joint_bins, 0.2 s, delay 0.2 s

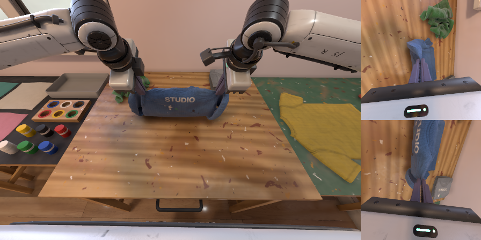R joints 97 37 -85 110 -108 88 -19, 530 -135 1007, 46 0 -89, 89 1 46, 4. L joints 98 40 -86 111 73 -88 -19, 529 148 1007, 47 0 -88, 88 0 47, 4. Torso joints 340. Base. Camera 146 1 1304, 63 1 -77, 1 -100 0

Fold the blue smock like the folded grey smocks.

122 130 126 136 131 129 134 10 122 131 126 137 130 127 134 11 128 128 128 128
